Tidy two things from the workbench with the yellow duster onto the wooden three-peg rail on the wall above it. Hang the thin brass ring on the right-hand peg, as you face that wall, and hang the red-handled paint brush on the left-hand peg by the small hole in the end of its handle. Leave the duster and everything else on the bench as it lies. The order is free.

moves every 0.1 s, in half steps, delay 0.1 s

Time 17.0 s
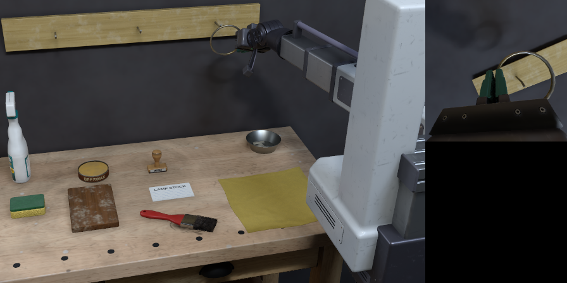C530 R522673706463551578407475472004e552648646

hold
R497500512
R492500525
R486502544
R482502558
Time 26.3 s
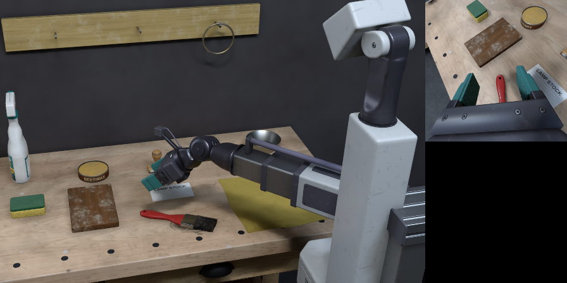C530 R459736614422560518523500597070e518707592

R500554500e500548500
R500552500e500546500
R500552500e500546500
R500548500e500546500
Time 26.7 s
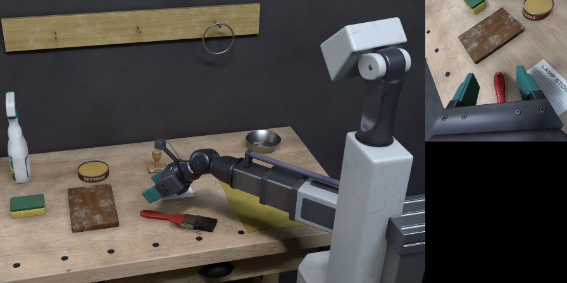C530 R459747614422560518523500597070e518719592

R500542500e503548499
R500532500e503536499
R500520500e502522501
R500510500e500512500
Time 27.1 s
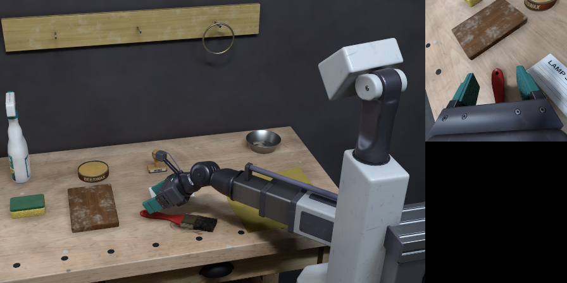C530 R459755614421559518523500597070e518726592

R500504500e500504500
hold
hold
R495506502500502496492
R488514502498502490500
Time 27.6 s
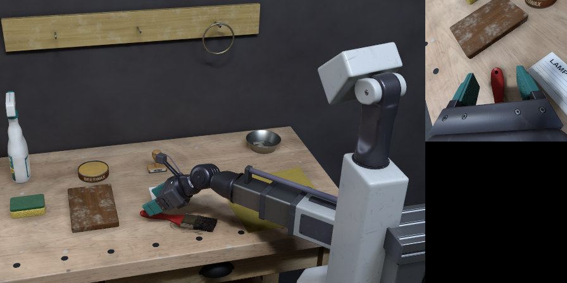C530 R459756614422559519523500597070e518727592

R484524502496504483500
R483530504494504478500
R488530504494502478500
R495528502494502478494
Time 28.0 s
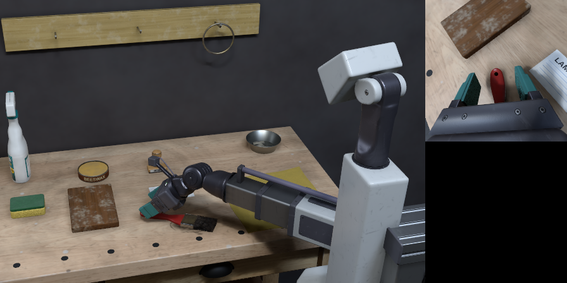C530 R456761615430569518525500597062e511727593

R500522500496500483500
R500516500496500488500
hold
hold
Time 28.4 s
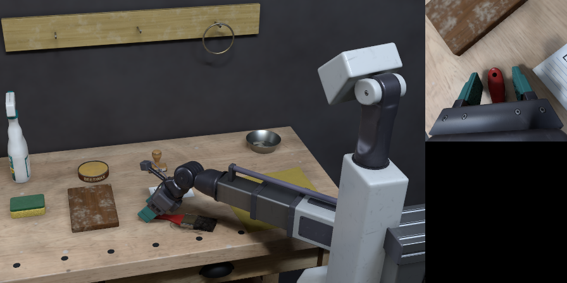C530 R456765615438576517526500597056e507728594

hold
R498500499500500500492
hold
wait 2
R500502500501500498492
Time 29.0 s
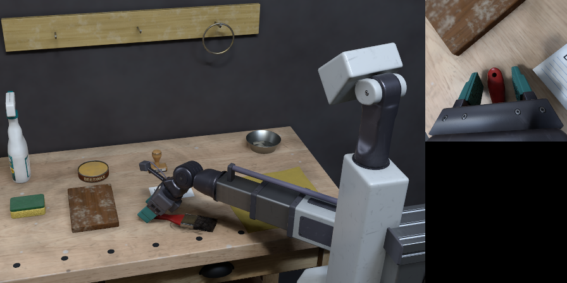C530 R456765615438576517526500597049e507728594

hold
R499500502500500500492
hold
R498500499500500500492
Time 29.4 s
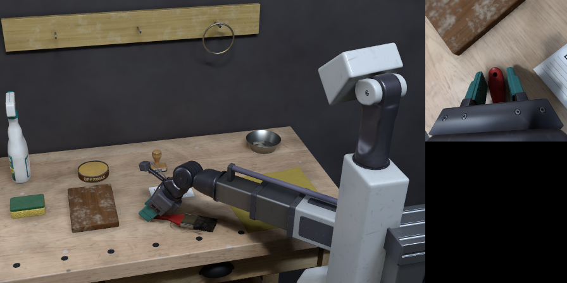C530 R456765615438576517526500597035e507728594

hold
R497500501500500500492
hold
hold
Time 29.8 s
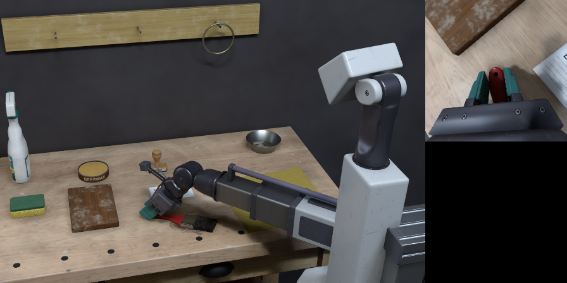C530 R456765615438576517526500597030e507728594

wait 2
R497492501e497490501
R497482501e497480501
R500472500e497470501
R501464498e500464500
R500454500e502458501
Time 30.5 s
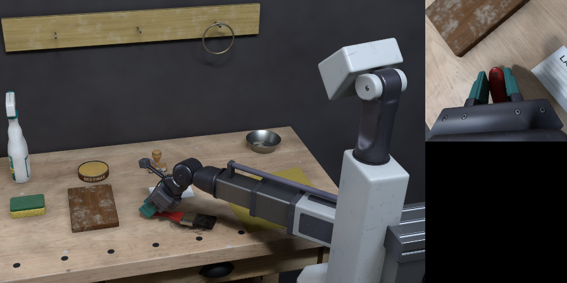C530 R455761615438576517526500597030e507723594

R500446500e503454499
R500440500499500497500e504452500
R500444500e503452499
R500444500e503454499
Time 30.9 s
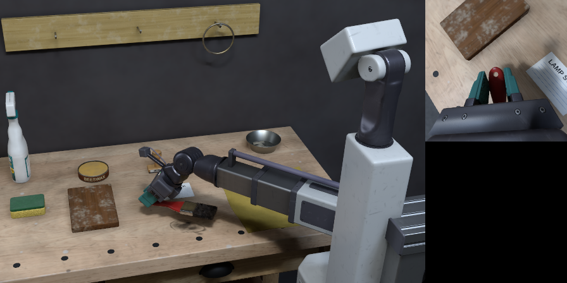C530 R455751615437576517526500597030e508713594

R500442500e503454499
R500444500e503452499
R500444500e502452501
R500444500e502452501
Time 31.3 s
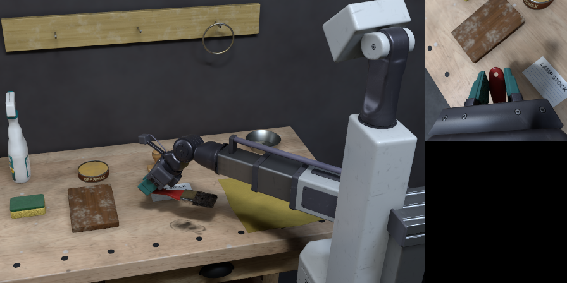C530 R455741615437576517526500597030e508703594

R500444500e503452499
R500444500e503454499
R500444500e503452499
R500444500e503454499
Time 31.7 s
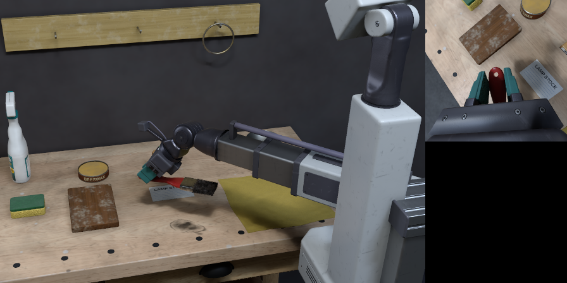C530 R455731615437576517526500597030e508693594

R500442500e503454499
R500442500e503452499
R503446499e503454499
R500444500e503454499
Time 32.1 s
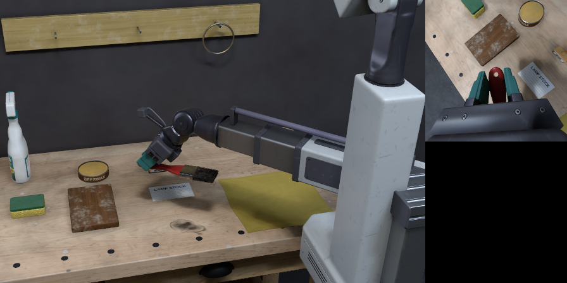C530 R455722615437575517526500597030e508685594

R500444500e502454501
R500444500e500452500
R500444500e503452499
R500444500e502454501
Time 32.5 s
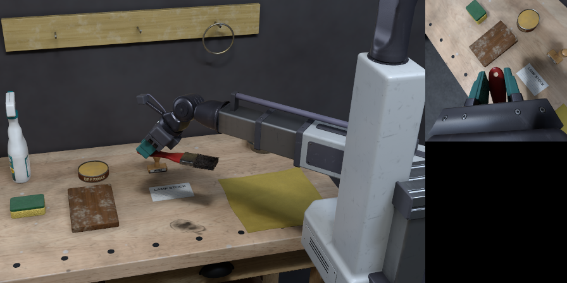C530 R455711615437576517526500597030e508673594

R500444500e503454499
R500448500e500454500
R500456500e497454501
R500466500e496462500
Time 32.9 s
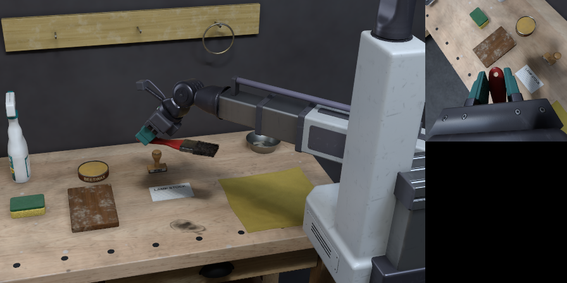C530 R455702615437576517526500597030e508665594

R501478498e498476499
hold
R500498500
hold
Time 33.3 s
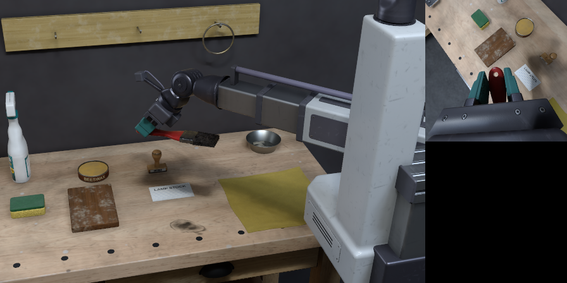C530 R456697615438577517526500597030e507660594

hold
hold
R488492504501498507500
R475482509503496514500
R453466519508496527500
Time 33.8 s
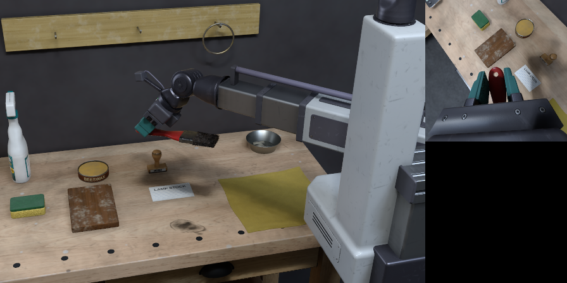C530 R454696615436575516525500597030e506660595

R437450530511496537500
R428436542514498545500
R431426551517502548500
R438420561520508550500
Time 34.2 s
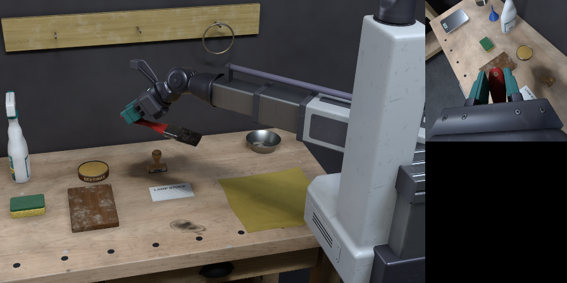C530 R441686622418554520523499597030e502659600

R448418567520516550500
R459420576521522548500
R472422583521528543500
R484428589519534538500
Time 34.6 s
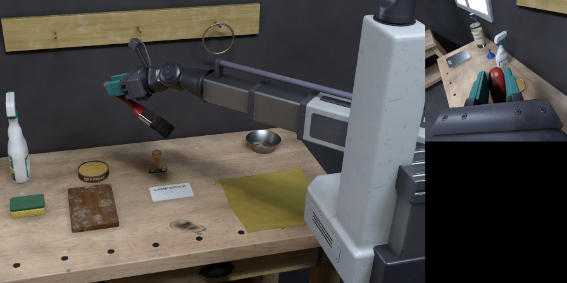C530 R431671636409522535535494594030e496660606

R495434589517536533500
R503452571511530524500
R507472551507524514500
R511486537505520509500
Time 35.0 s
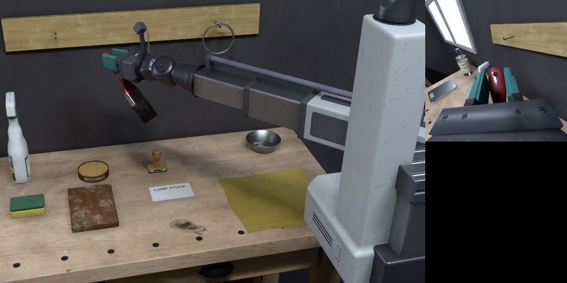C530 R430659651416500555555495584030e492659611

R509488534501520507500
R508488534501520507500
R511486541503522508500
R522488561503532508500
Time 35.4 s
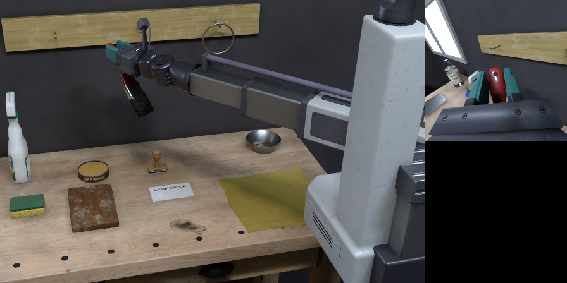C530 R432657659425494566566496575030e489660613

R534490579501544507500
R541500584496552505500
R545510579491554501500
R546520567488550497500
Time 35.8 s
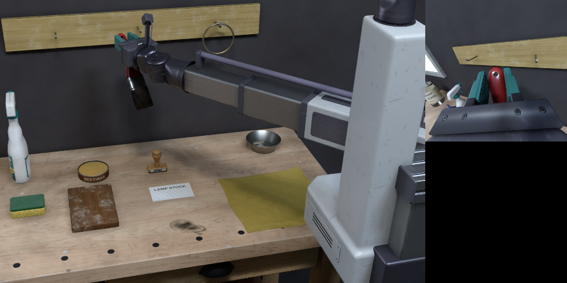C530 R439656674448492585585500552030e484660619

R542522555487542495500
R532520537487532495500
R519516521491520496500
R510510508494510498500
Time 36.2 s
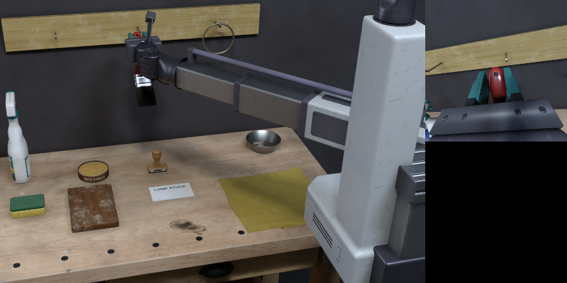C530 R447660684472501596596500528030e480659623

hold
hold
hold
B500505500
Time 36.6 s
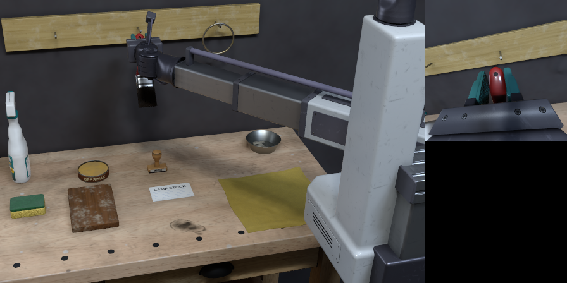C530 R447661685475502597597500525030e480660623

B500516500
B500530500
B500542500
B500552500
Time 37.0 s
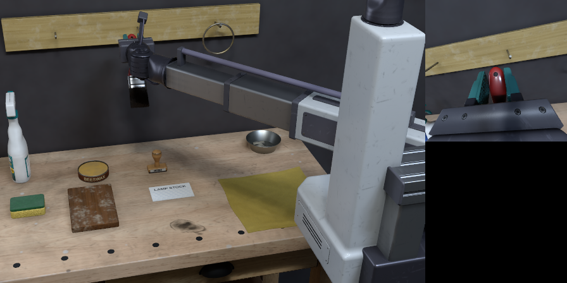C530 R439661683475502597597500525030e474660622

B500559500
B500562500
B500562500
B500557501
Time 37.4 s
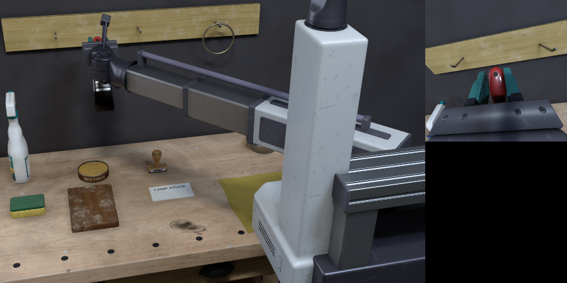C530 R411661675475502597597500525030e444660614

B500549501
B500539500
B500526500
B500511500
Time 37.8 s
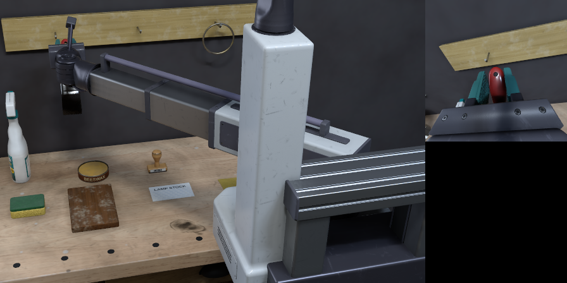C530 R395661671475502597597500525030e429660610

hold
hold
hold
hold
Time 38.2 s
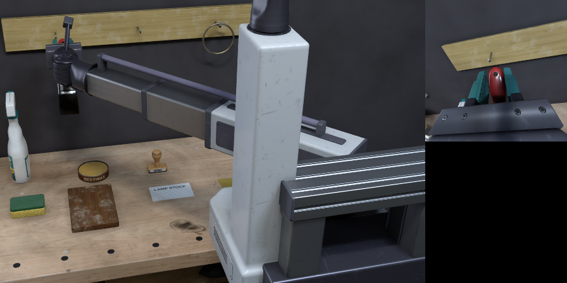C530 R394661671475502597597500525030e427660609

hold
hold
R494496508502500501500
R486490518506500502500
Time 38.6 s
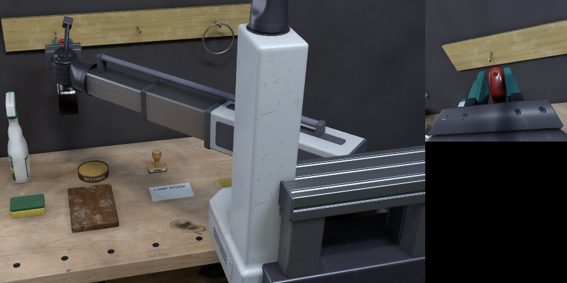C530 R394660671475502597597500525030e426660609

R479484530508500501500
R474482537510500502500
R476486537508500501500
R481494531
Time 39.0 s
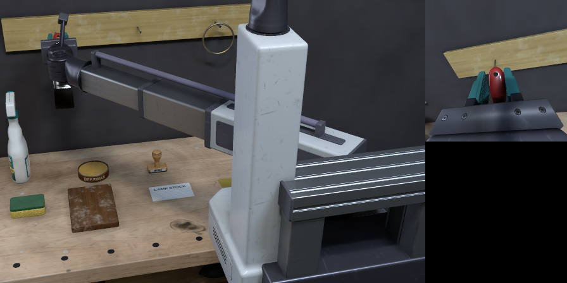C530 R389658677475496597597500525030e423660614

R490500520500500500500
R495504511496500500500
R498506504
hold
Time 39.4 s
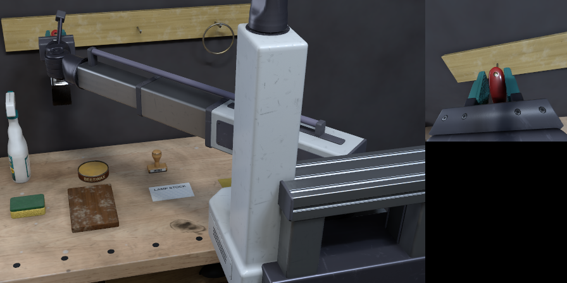C530 R387658681475497597597500525030e420659619

R500502500
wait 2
R497502501
R496506505498500499500
R497508507496500498500
R498508510494500498500
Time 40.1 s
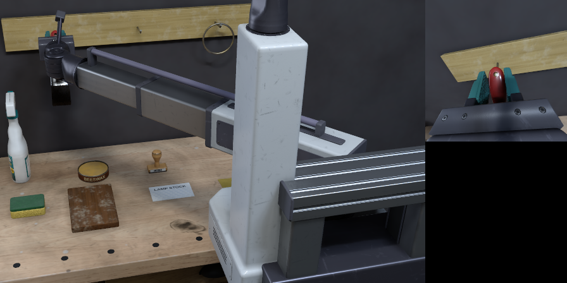C530 R387658681475498597597500525030e419660619

R498510510494500498500
R497510512494500498500
R497512512492500499500
R497512512492500499500
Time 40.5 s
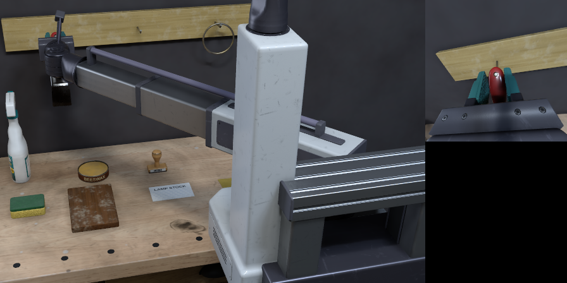C530 R386661684475502597597499525030e418660622

hold
hold
hold
R498506506496500498508
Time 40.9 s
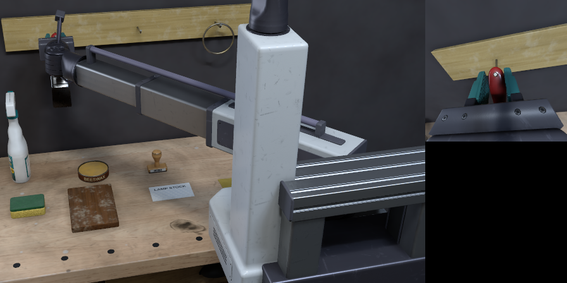C530 R386662685475504597597500525030e418660623

R496510509494500498500
R494512515492500499500
R495512517
R493508521496500498500
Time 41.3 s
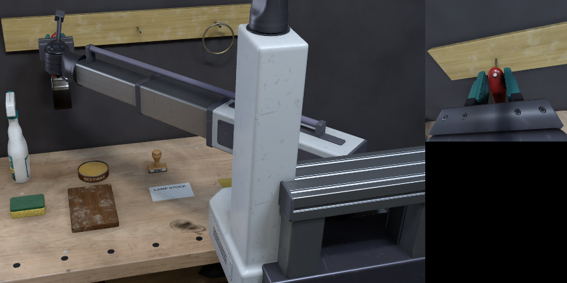C530 R385663687475508597597500525031e417659625

R492506525496500498508
R492504529
R492504529
R494502519
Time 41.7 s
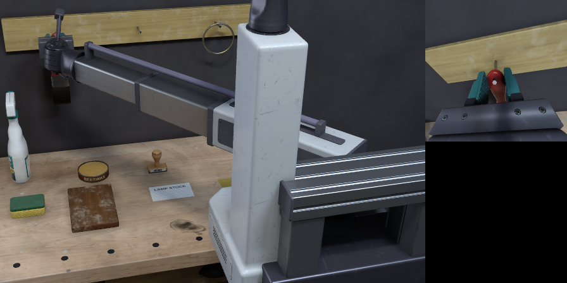C530 R384664691475510596597500525031e416659629

hold
hold
hold
R500500500498500499515
hold
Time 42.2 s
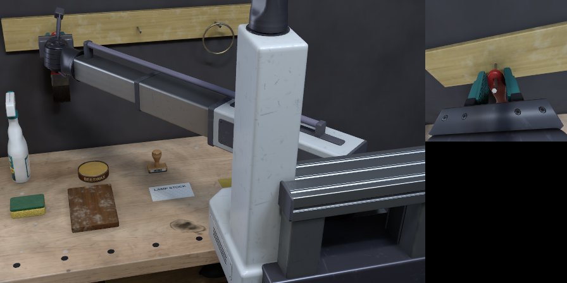C530 R383664694475510596597500525031e415660631

hold
hold
hold
hold
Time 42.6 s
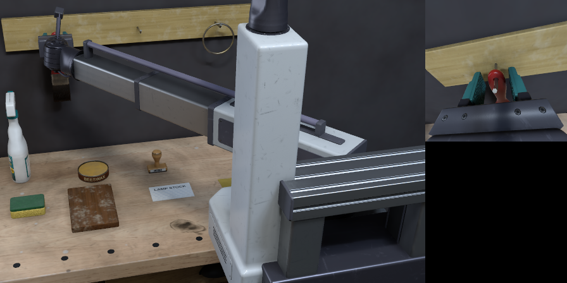C530 R383664694475510596597500525046e415659631

R503500488
R509500467
R515500437500500500534
R523500410
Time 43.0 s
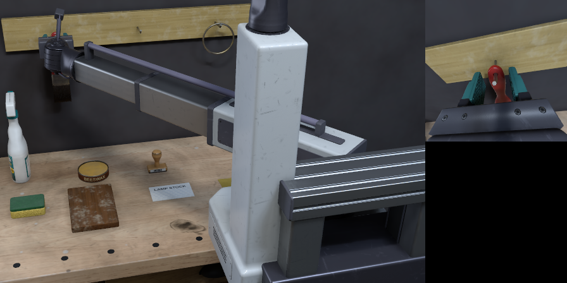C530 R385664687475510596597500525046e417659625

R527500394
R530500391
R526500402
R520500422
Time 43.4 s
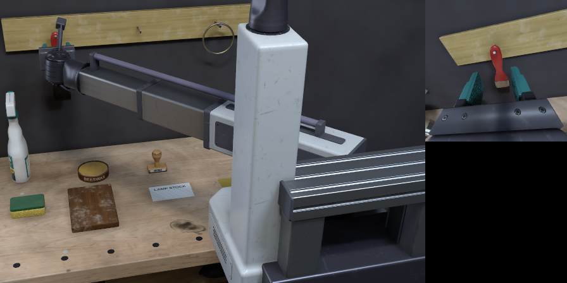C530 R390664668475510596597500525057e422659610

R512500451
R505502478
hold
hold
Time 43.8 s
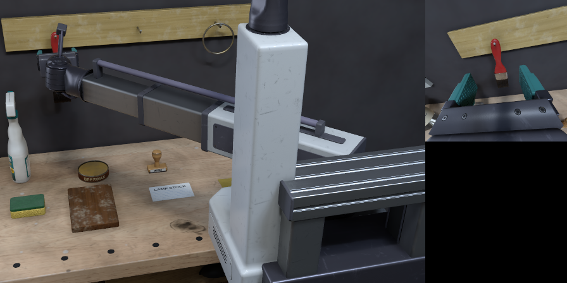C530 R392664660475510596597500525080e426659600

hold
R500500500502500501500
hold
hold
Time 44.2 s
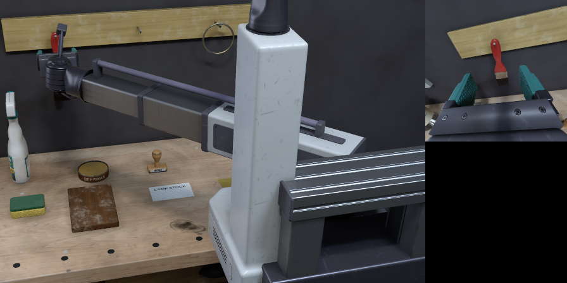C530 R392664660475510596597500525080e426660600

hold
hold
hold
hold
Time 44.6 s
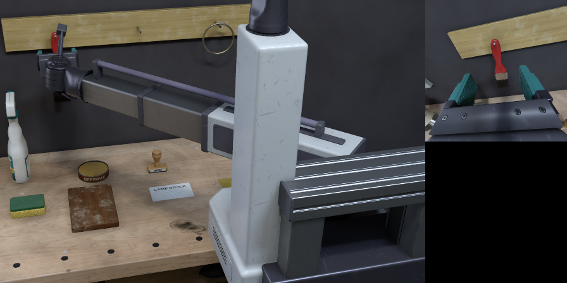C530 R392664660475509596597500525080e426660600

hold
hold
hold
hold
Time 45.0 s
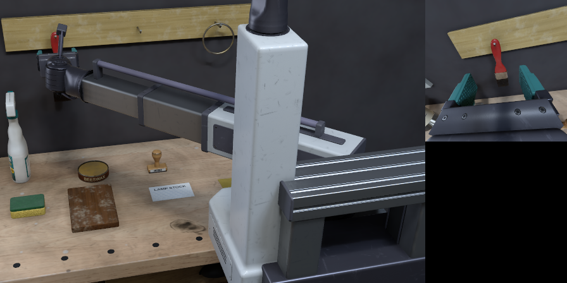C530 R392664660475509596597500525080e426660600

hold
hold
hold
hold
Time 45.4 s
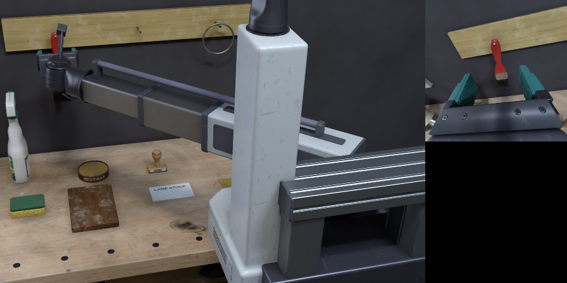C530 R392664660475509596597500525080e426660600

hold
hold
hold
hold
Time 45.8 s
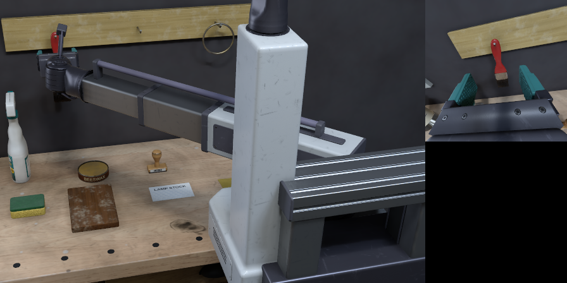C530 R392664660475509596597500525080e426660600

done
